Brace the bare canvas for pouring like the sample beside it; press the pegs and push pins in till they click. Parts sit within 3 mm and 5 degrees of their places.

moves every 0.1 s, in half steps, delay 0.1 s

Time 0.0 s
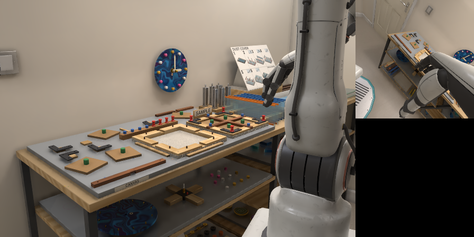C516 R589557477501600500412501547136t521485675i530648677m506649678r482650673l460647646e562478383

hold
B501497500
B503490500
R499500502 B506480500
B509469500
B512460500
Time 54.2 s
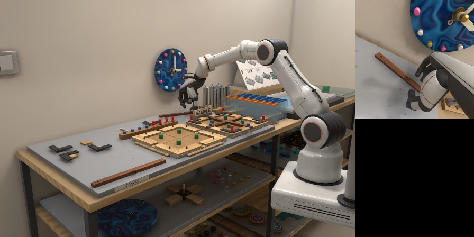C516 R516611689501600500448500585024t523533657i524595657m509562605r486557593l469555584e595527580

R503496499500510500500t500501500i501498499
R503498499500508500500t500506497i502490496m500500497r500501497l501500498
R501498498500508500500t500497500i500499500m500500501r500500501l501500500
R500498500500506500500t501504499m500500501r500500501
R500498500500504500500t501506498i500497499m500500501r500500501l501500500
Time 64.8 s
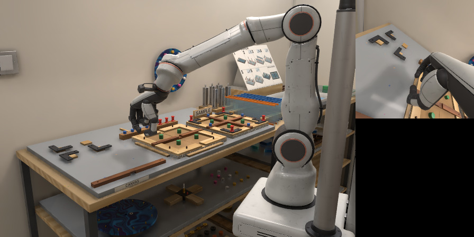C516 R469600541498600502433497574015t524541654i525592656m509562605r486557594l470556584e588502487

B504511500
hold
hold
hold
hold
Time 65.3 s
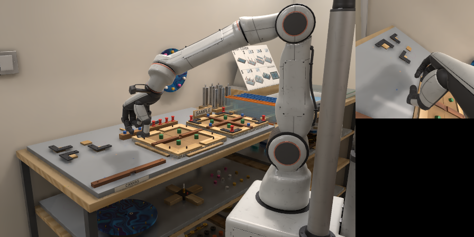C516 R466600539498600502433497574015t524541654i525592656m509562605r486557594l470556584e586502486

hold
hold
R504502484
R507504463
R511510438501498498500
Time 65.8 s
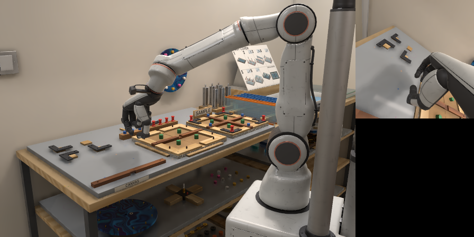C516 R466601534497600502433497574015t524541654i525592656m509562605r486557594l470556584e587502485

R515516418499498497500
R517526399
R518532393497498496500
R517540403
R515544422497498496500
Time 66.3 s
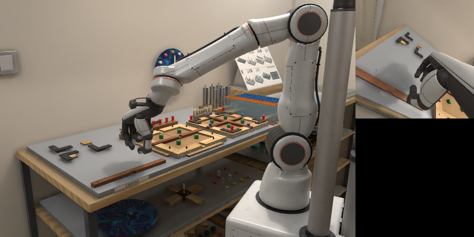C516 R470608509499600502432498573015t524541654i525592656m509562605r486557594l470556584e591502485

R509542451
R505534478
R504520493
R501506498
hold
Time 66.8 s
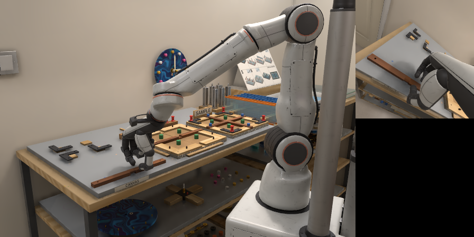C516 R471615502500600501431499573015t524541654i525592656m509562605r486557594l470556584e588502485

hold
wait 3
R501498503
hold
hold
hold
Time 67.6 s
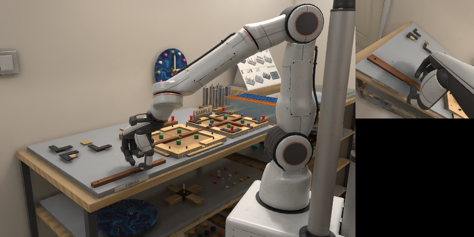C516 R471615502500600501431500573015t524541654i525592656m509562605r486557594l470556584e588502485

R502508501t500505500i500496500
R502516501
R502516501i500495500
R500512500i501495500
Rt500501500
Rt500502500i501495500
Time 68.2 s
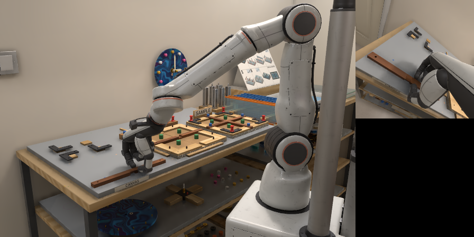C516 R471619502500600501431500573007t524546654i525587656m509562605r486557594l470556584e586502485

Rt500498500i499500500
Rt500502499i500497498m500500499r500500498l500500499
Rt501507497i501493496m500500496r500500496l501500496
R502498501t501510496i502490495m500500495
R502488501m500500495r500500496l501501496
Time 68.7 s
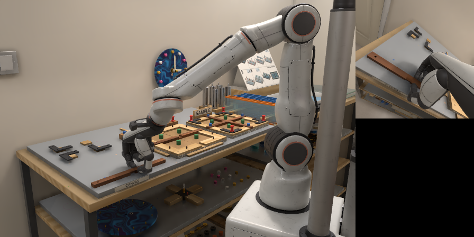C516 R471619502500600501431500573004t525547654i526584655m509562601r486557591l470556581e586502485

R503476504500498500500t501510496i502490496m500500495r500500496l501501496
R506466514501492503500t501510497m500500496r500500496
R511466528501484503500m500500496r499501496l500501497
R514472539501478503500m500500496r499501496l500501497
R516480544503476504500
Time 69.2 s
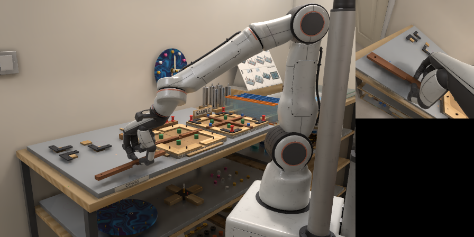C516 R473612507499600501424498565004t525548654i526584656m509562595r486558585l470558576e595502485

R516484544503476504500m500500496r500501496l500501497
R519488543503476504500
R517490542502476505500m500501497r500501497l500501498
R517490542502476505500m500502498r500502498
R514492539503478504500
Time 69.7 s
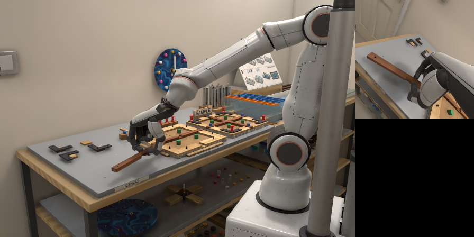C516 R477609518495600503411494545004t525548654i526584656m509563590r486559580l469559573e602504481

R511492535501482503500
R512496533501484503500r499502499
R512496530501484503500
R513496531501482503500
R513496531501482503500
